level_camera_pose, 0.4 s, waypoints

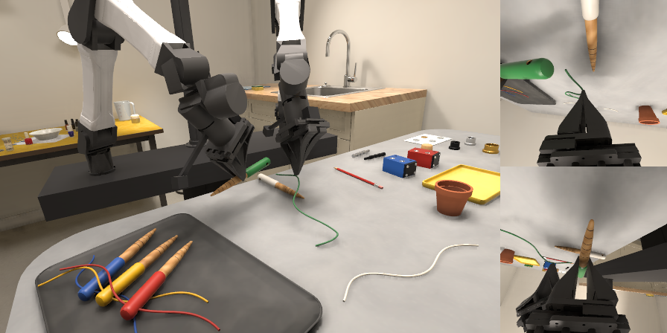R -40 231 578, 49 75 44, -71 5 71, 15. L 88 233 595, 12 85 -51, 85 18 50, 0. Camera 312, -2 34 94, 100 6 0
R490558394549575544429505571015 L522558399512585449585518550000

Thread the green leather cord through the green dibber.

R493561393550574545425511565005
